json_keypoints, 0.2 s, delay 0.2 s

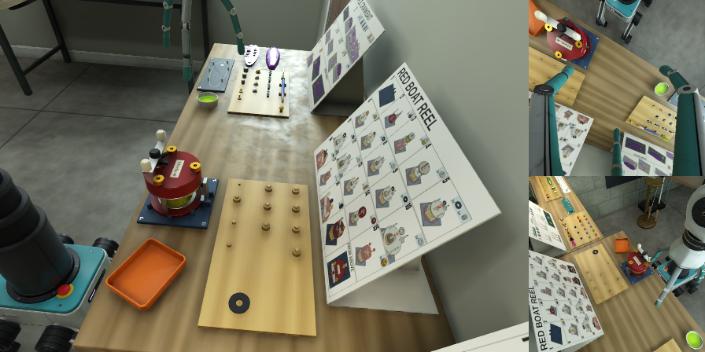R 487 192 248, 0 0 -100, 0 100 0, 175, tips 0 -96 200, 83 48 200, -83 48 200. Base. Camera 662 -471 530, -2 73 -68, 99 8 6
{"arm": {"points": [487.0, 191.9, 368.3, 486.9, 94.6, 248.2, 486.7, 289.5, 248.4], "thumb": [0.0, -96.2, 199.6], "index": [83.2, 48.0, 199.6], "middle": [-83.2, 48.0, 199.6]}, "base": [0.0, 0.0, 0.000]}

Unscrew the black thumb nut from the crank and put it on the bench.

{"arm": {"points": [484.1, 178.4, 365.6, 470.4, 89.8, 245.4, 497.2, 267.6, 245.8], "thumb": [0.0, -84.2, 199.6], "index": [73.2, 42.0, 199.6], "middle": [-73.2, 42.0, 199.6]}, "base": [0.0, -0.1, 0.000]}
